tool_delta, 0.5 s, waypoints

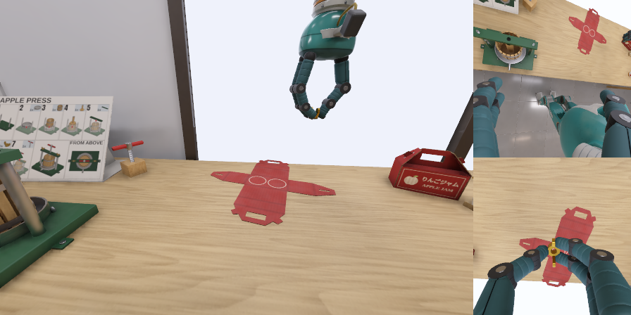R 153 32 339, 0 100 1, -100 0 -2, 6, tips 0 -13 146, 12 11 146, -12 10 147. L -401 -208 80, 33 88 35, 94 -33 -4, 126, tips 0 75 145, 12 -74 147, -12 -74 147. Base. Head 4 21. Camera 278, 0 36 93, 100 0 0

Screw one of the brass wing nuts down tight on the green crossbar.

R500501500500500500494t500511495i500492497m500490496 L500498500500500500500 B493532611
